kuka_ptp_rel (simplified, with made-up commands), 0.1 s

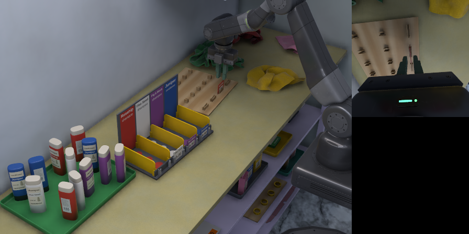R joints 8 46 73 0 60 77, 611 -148 82, 0 0 -100, -100 -8 0, 16. Torso joints 433. Base. Camera -291 1509 1212, 46 -68 -58, -83 -56 0

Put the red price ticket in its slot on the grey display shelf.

PTP_REL {A1 -0.03, A2 0.29, A3 0.10, A4 0.00, A5 -0.39, A6 0.03}
